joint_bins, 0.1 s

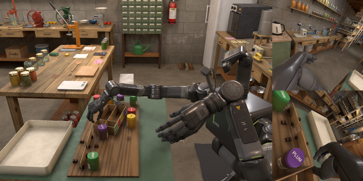R joints 69 52 -44 74 56 -71 -7, 629 -438 121, 7 -25 -97, 97 25 1, 18, tips 15 30 125, 24 63 125, 6 64 126, -10 40 66, -21 39 59. L joints 96 40 -37 119 54 -109 113, 483 171 446, 57 -57 -59, -73 -68 -5, 96, tips 15 12 123, 21 -106 124, 4 -106 125, -13 -107 122, -28 -104 102. Torso joints 260. Base. Camera 789 739 871, -30 -85 -43, -94 33 0

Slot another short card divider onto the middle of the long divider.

133 122 121 124 119 123 145 48 128 128 128 128 128 128 128 128 128 128 128 128 128 128 128 127 128 128 129 128 128 128 255 128 128 128 128 128 128 128 128 128 128 128 128 128 128 128 129 128 128 128
